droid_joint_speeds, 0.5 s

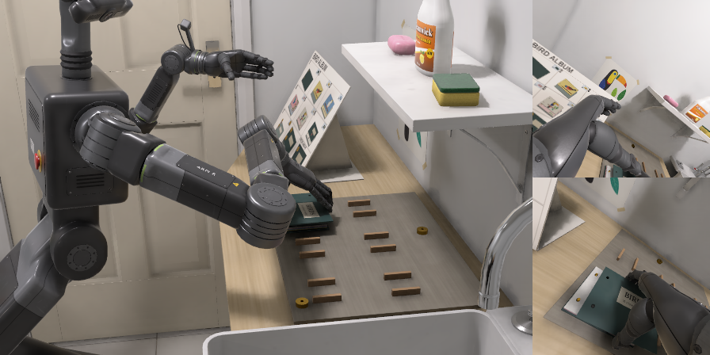R joints 68 43 -68 120 40 -95 88, 476 -153 825, -5 12 -99, 94 -32 -9, 96, tips -2 -2 123, 21 121 115, 4 121 117, -13 122 112, -28 116 94. L joints 40 33 -8 129 59 -59 82, 483 100 1098, 17 -97 -18, -98 -15 -9, 96, tips 15 12 123, 21 -106 124, 4 -106 125, -13 -107 122, -28 -104 102. Torso joints 216. Base. Camera -217 -1505 1560, 38 83 -40, 90 -43 -3

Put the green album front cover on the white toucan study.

[0.00, -0.14, -0.04, -0.07, -0.10, -0.08, 0.09, 0.02, 0.000, 0.000, 0.000, 0.000, 0.000, 0.000, 0.000, 0.000, 0.000, 0.000, 0.000, 0.000, 0.000, 0.000, 0.000, 0.00, 0.00, 0.00, 0.00, 0.00, 0.00, 0.00, 0.00, 0.000, 0.000, 0.000, 0.000, 0.000, 0.000, 0.000, 0.000, 0.000, 0.000, 0.000, 0.000, 0.000, 0.000, 0.000, 0.000, 0.000, 0.000, 0.000]
